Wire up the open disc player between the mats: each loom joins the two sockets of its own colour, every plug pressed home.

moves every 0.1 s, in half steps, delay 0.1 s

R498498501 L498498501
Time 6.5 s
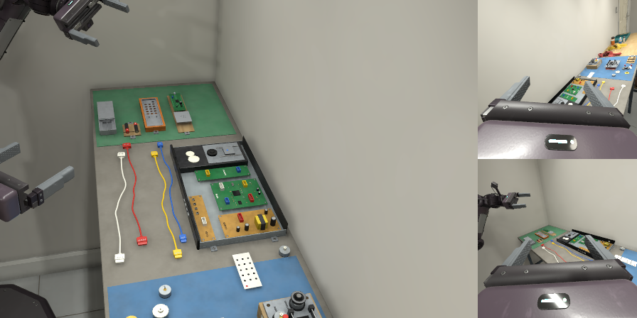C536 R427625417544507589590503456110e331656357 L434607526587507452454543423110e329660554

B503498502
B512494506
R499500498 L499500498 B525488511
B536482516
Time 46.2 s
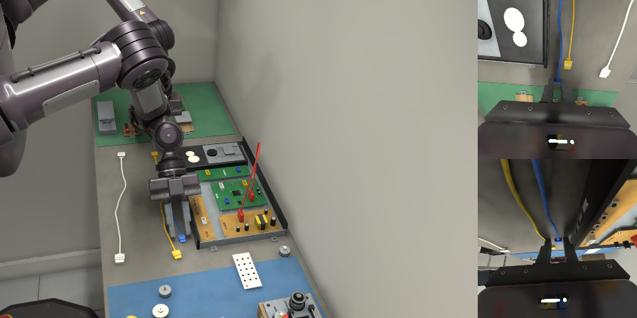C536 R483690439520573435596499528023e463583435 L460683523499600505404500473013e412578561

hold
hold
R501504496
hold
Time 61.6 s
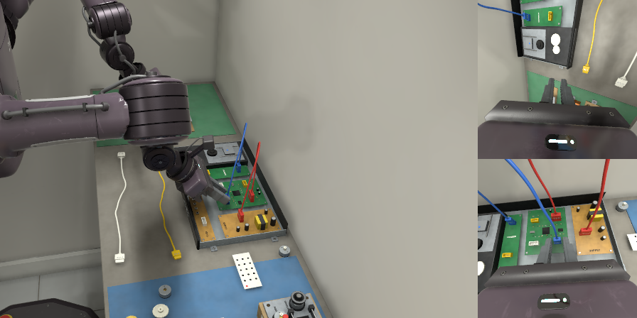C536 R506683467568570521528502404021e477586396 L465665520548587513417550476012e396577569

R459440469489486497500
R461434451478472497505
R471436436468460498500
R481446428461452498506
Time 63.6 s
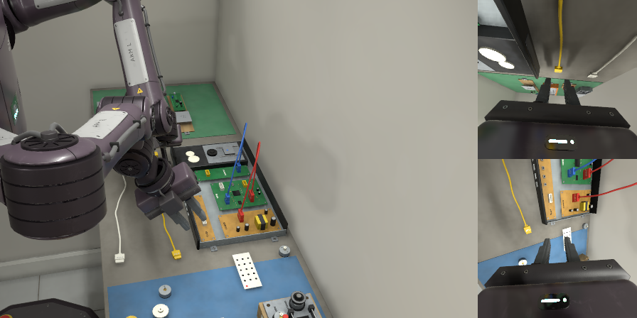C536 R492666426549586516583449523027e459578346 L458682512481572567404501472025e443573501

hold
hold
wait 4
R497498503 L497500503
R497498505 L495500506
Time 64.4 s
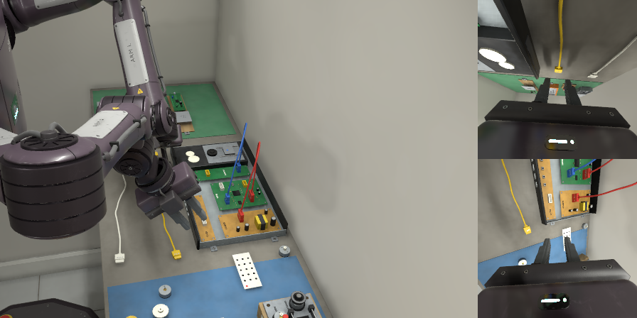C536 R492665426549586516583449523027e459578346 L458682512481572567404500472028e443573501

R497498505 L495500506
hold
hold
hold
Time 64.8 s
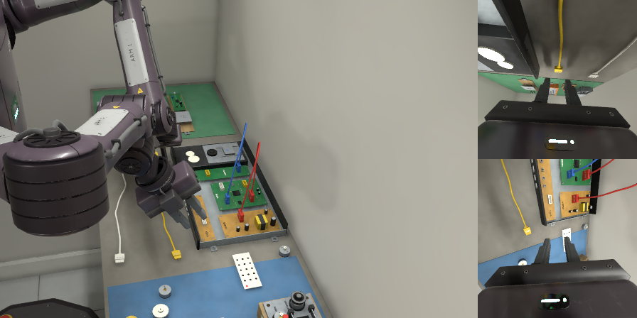C536 R492665427549586516583449523027e460578347 L458682513481572567404500472028e443573502

L497514505
L495530510500502500500
L495532510
L496522508
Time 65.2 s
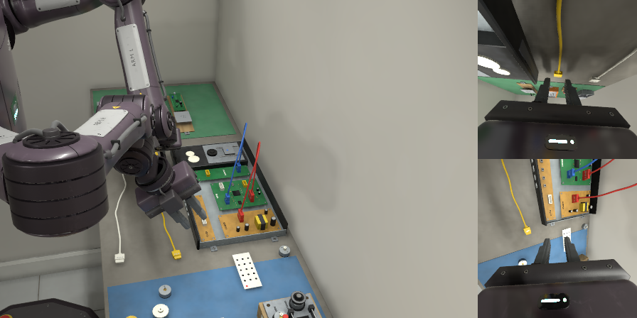C536 R492665427549586516583449523027e460578347 L458686514481572567404500473028e444576502

L497516503
L496512501
L496506501
hold
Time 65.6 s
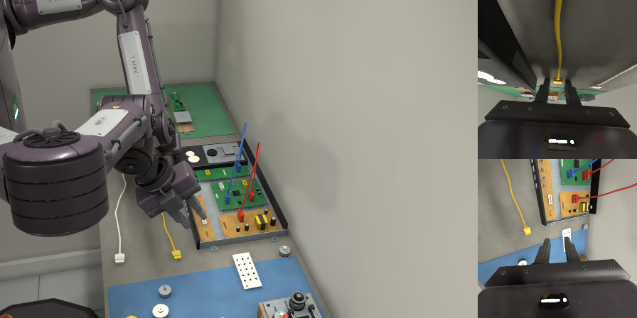C536 R492665427549586516583449523027e460578347 L458690515482572567404500473028e445579501

L499500503500500500471
hold
hold
hold
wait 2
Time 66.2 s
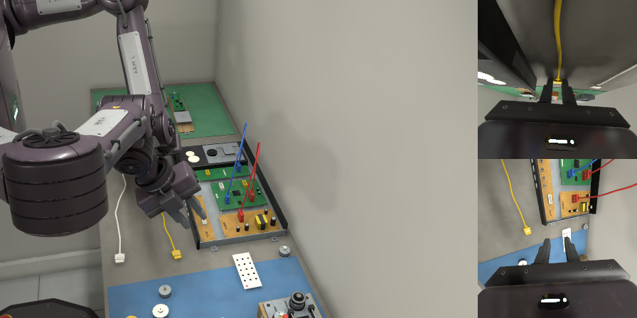C536 R492665426549586516583449523027e460578347 L458690515481572567404500473016e445579501

hold
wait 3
L497488503497500499500
R496502501496500501500 L497476503493500498500
R489514504478502505500 L497478499477500495500
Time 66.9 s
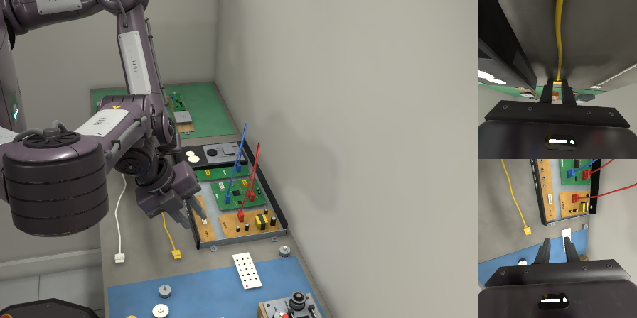C536 R492665427549586516583449523027e460578347 L458689515482572567404500473016e445578502

R480528504459504511500 L499488496461500489500
R478534509451506511500e560466662 L499494498451500486500
R476534510449506512500e539466670 L499494496450500487500e444478635
R474532504449506512500e516472671 L499490492450500487500e433506647
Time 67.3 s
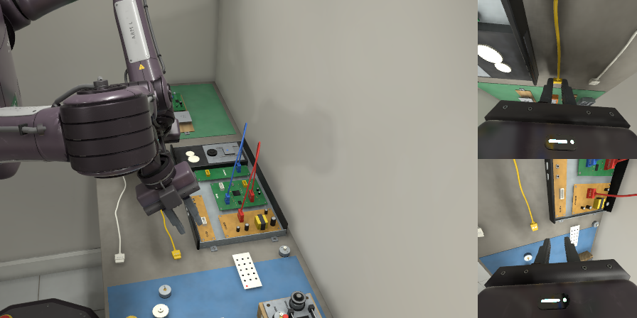C536 R489671427543590493586461532027e470572370 L458686514487588547404500473016e438568520

R475530502451506511500e498484666 L499488490452500488500e425526639
R478528503451506511500e484500660 L499490492463500489500e432534610
R478526503454506513500e471516652 L500492494472498492500e446536576
R482522502461504510500e467520622 L499496496482500495500e465528547
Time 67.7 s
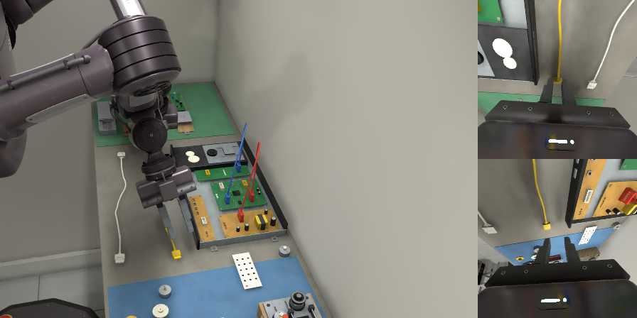C536 R484678428534584458591483538027e471568407 L458684512496599514404500474016e423571549

R486516502473502507500e469520587 L499496496491500497500
R491510499485502505500e479516553
R493506498490500503500e491514526 Le501508504
R497502497496500501500e497510511
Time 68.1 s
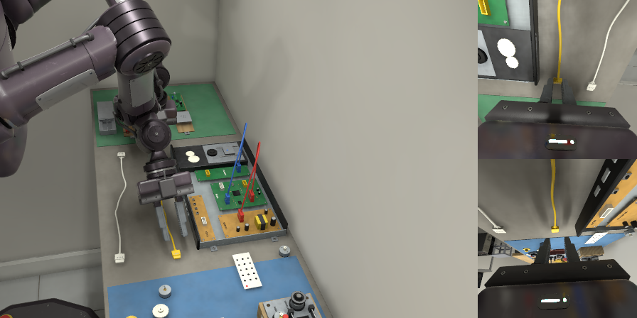C536 R481682429528574439592497538027e464572427 L458683512499600505404500473016e417575556

hold
hold
hold
hold
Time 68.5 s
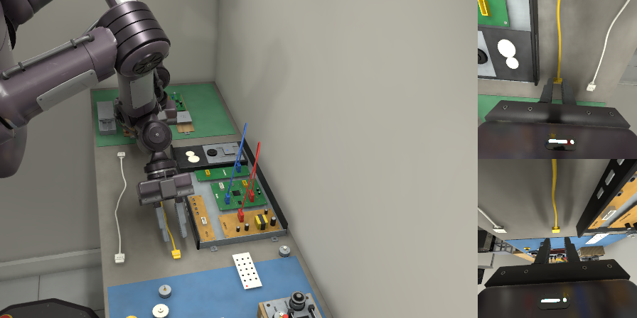C536 R481682429527573437592498538027e464573428 L458683512499600505404500473016e417576556

hold
R499498496 L499498496
R500500494 L500498494
R500500494
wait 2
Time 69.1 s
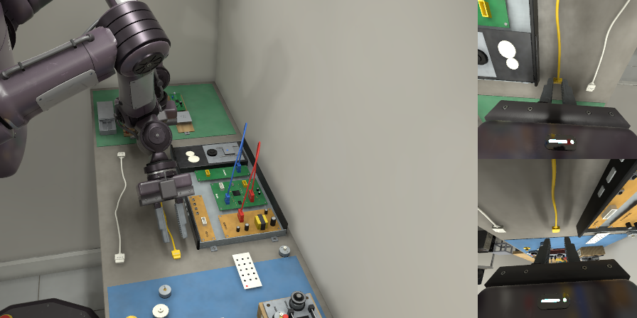C536 R481682429527573438592498538027e464573428 L458683512499600505404500473016e418576556

hold
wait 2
R500516494500506500500
R503530489500512500500
R503530489500512500500
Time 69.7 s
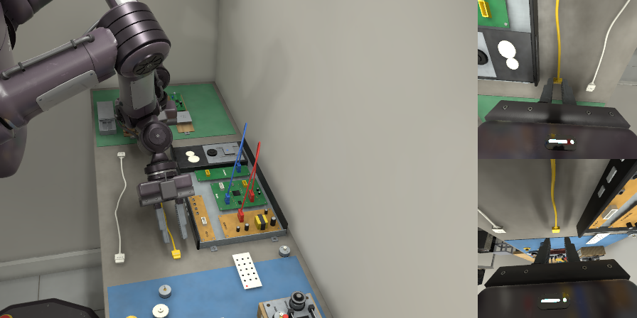C536 R482684428526573437593498536027e465574428 L458683512499600505404500473016e418576556

R501524491500508500500
R498518492
R498512494
hold
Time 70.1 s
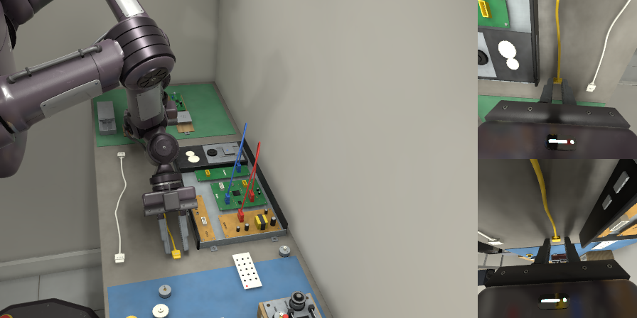C536 R482689427522573435595499531027e466579428 L459683512499600505404500473016e418576556

R499502498502500499472
hold
hold
hold
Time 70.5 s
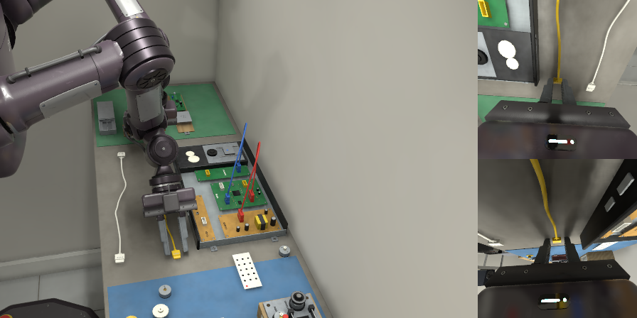C536 R482690426522573435595499530022e466579428 L458683512499600505404500473016e418576556

hold
hold
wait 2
R502486499
R502470499507504496500
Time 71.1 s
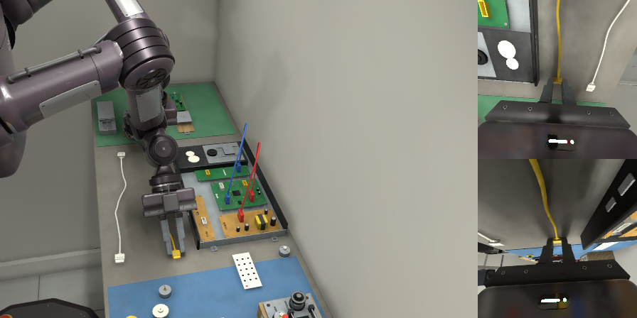C536 R482690426522573435595499530016e466579428 L458683512499600505404500473016e418576556

R502456506520516490500e504450461
R504448511532526483500e498430448
R503446516538530482500e498430434
R503446516538532482500e500444422 L497496497499498498500
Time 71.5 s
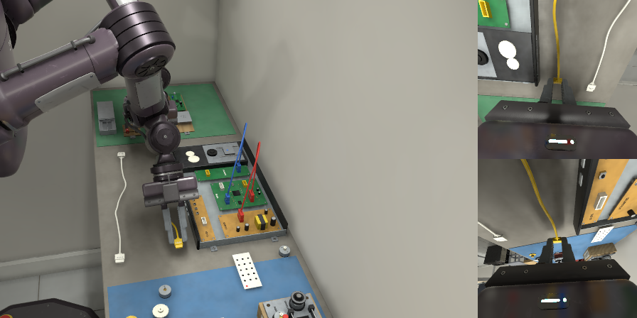C536 R483681428521580444597488519016e466568421 L459683512499600505404500473016e418576556

R508448518538532482500 L503478497494482489500
R511454522538532482500 L508458498490464480500
R513460527538532482500 L508448499486456477500
R515468533540532481500e506498433 L508446499486456475500
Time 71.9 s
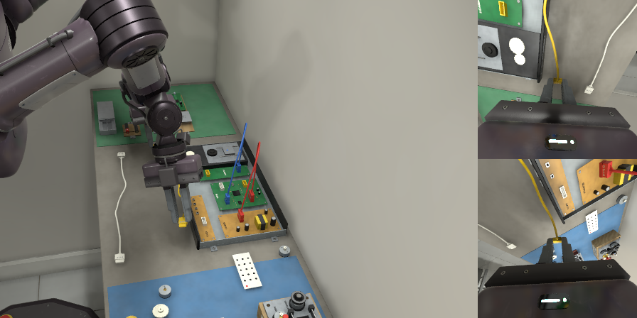C536 R485670433522591464596472489016e466558403 L460679511506600501408506460016e412575560

R520476538540532479500e508508445 L513448500486456475500
R523484541538532480500 L515454501486456475500
R527490546538530482500 L515468501486456477500
R528494550538530482500 L516480503486456477500
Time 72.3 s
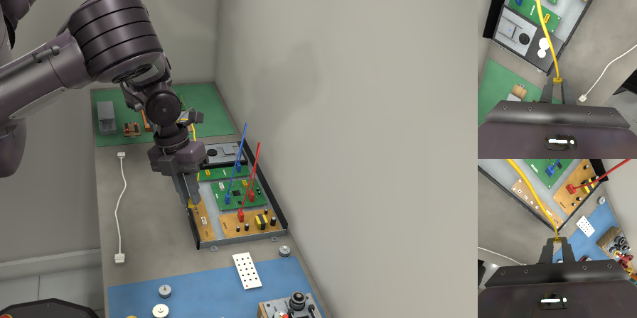C536 R489665441530594485584466457016e467558391 L462668512525597496429515431016e399576567

R528494550538532480500 L518488505488456475500e476512512
R528494550540532479500 L516490505488456475500e483510507
R530494547540530479500 L516492505486456475500
R529494545540530479500 L518494505486456475500
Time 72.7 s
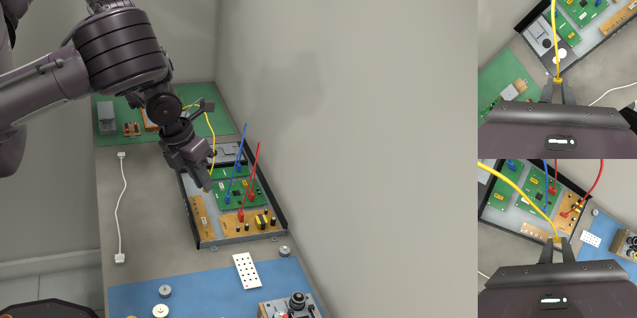C536 R496664453542590503566472430016e469561388 L466664513544590498460517410016e393579570

R529498545538532480500 L519494507488456475500
R529508545538530482500 L517496507488456475500
R535532556534528483500 L520504510486454475500
R539552563529524485500 L520512510486456477500e536504489
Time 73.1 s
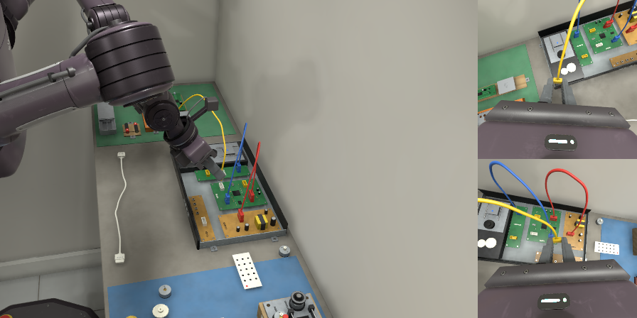C536 R503664463558580517543487411016e471566391 L471664515560580507495512401016e393582571

R532554555522516489500e513554561 L521528512490466482500e541510489
R522546537516510491500 L518538509493474485500
R510530520509506495500 L509532503495484491500
R503518510506504498500 L504518501498492494500
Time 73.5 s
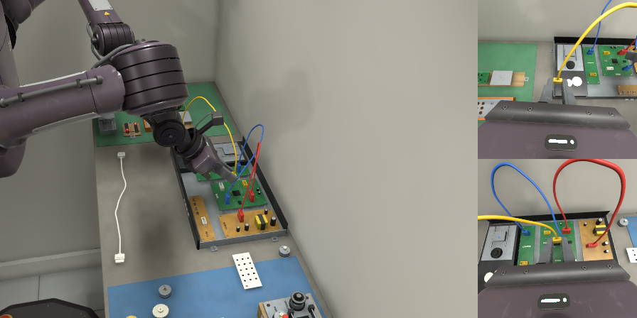C536 R511675475567571521530500404016e475577403 L475670518567572517523502403016e401585569

L499504498499496498500
hold
L499498498
R499500498
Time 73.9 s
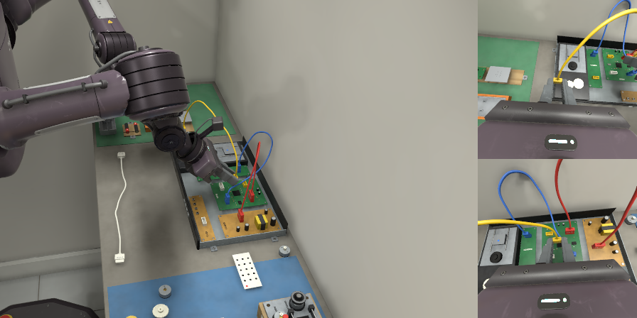C536 R511677477568570521528502404016e475580405 L476672518568571519527500404016e402587568

hold
hold
hold
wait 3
R516504518
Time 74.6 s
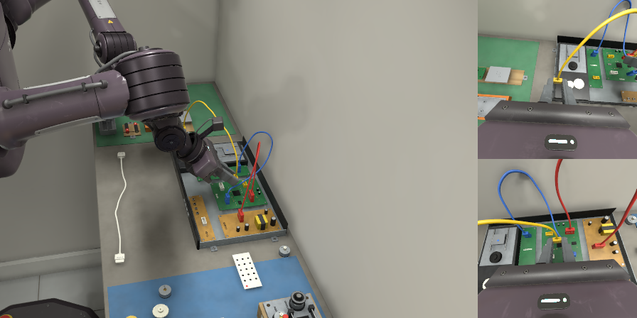C536 R511677477568570521528502404016e475580405 L476672518568571519527500404016e402587568

R531512538
R529514537
R519510526
R510510512
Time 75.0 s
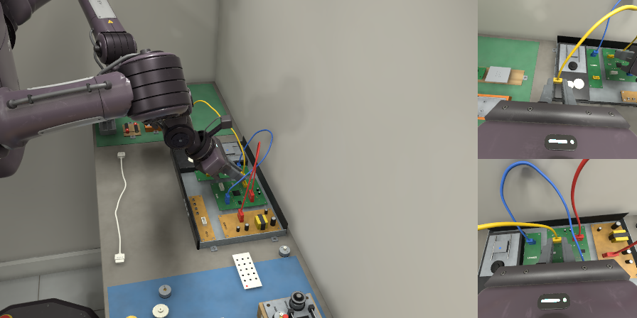C536 R516680483568570521528502404016e475583409 L476672518568571519527500404016e402587568

R501512502
hold
R499500496
hold
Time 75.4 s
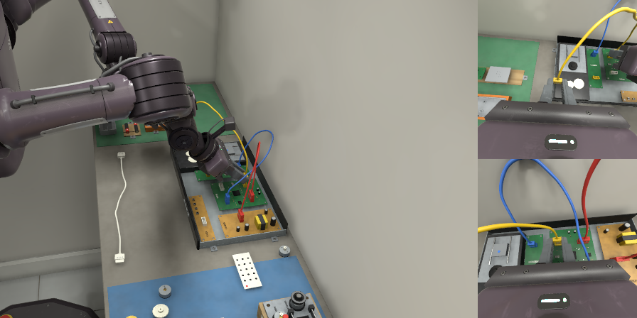C536 R518682485568570521528502404016e475585411 L476672518568571519527500404016e402587568

hold
hold
R497502497
R497506497
R497508499
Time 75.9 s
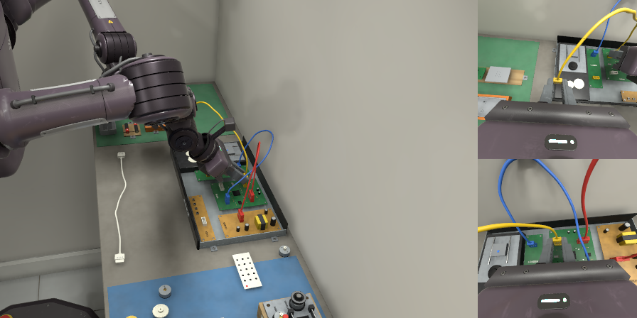C536 R518683485568570521528502404016e475585411 L476672518568571519527500404016e402587568

R497508499
R499512498
R499516498
R499522498
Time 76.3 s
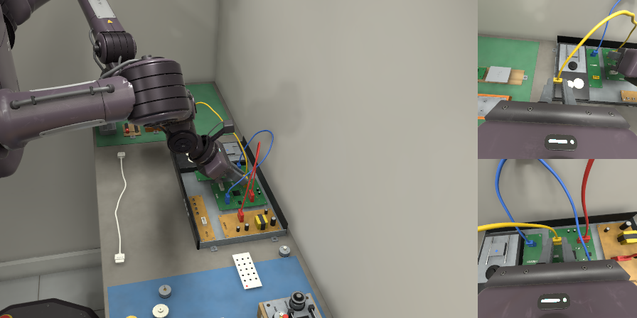C536 R518684485569569521528502404016e475586411 L476672518568571519527500404016e402587568

R499526498
R498524501
hold
hold
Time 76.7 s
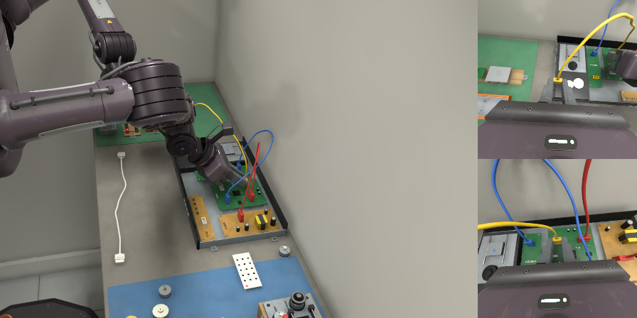C536 R518685484570568521528502404016e475587412 L476672518568571519527500404016e402587568

R497506499
R497498499
R497496499
R497494499501500502500
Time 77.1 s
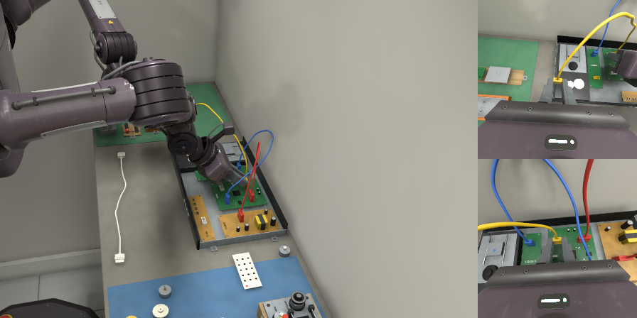C536 R518685485569570521528501404016e475587412 L476672518568571519527500404016e402587568

hold
hold
hold
R497498497500500500500
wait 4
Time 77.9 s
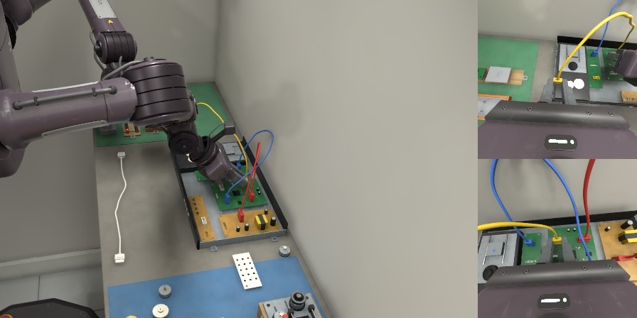C536 R518685485568570521528501404016e475587411 L476672518568571519527500404016e402587569

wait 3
R499498496500500500510
R499498496500500500508
hold
hold
R497498499
R489486497502500499500
